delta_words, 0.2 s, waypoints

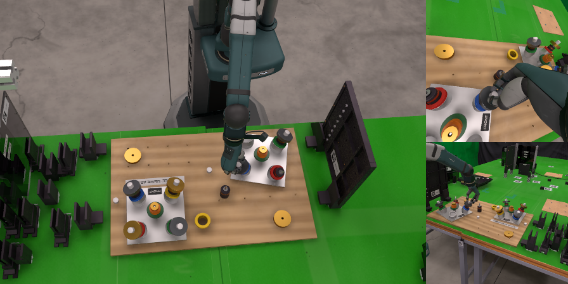R 159 1338 645, 37 90 23, -51 40 -76, 10, tips 16 32 124, 22 57 125, 4 58 126. Base. Camera 1448, 5 88 48, 100 -6 0

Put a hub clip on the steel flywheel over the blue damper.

R right 1 down 1 away 1 close 10t500506498i500497499m500497499 B500500500
